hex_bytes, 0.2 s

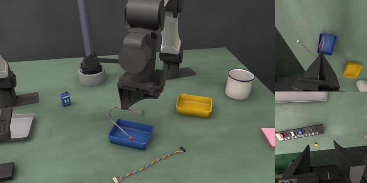R -323 430 472, 6 100 0, 95 -6 29, 75. L -34 428 598, -5 100 -6, 36 7 93, 2. Camera 1408, 0 54 84, 100 0 0

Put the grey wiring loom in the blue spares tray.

8008008008008008000007F87F98767BE7F87F2FFF
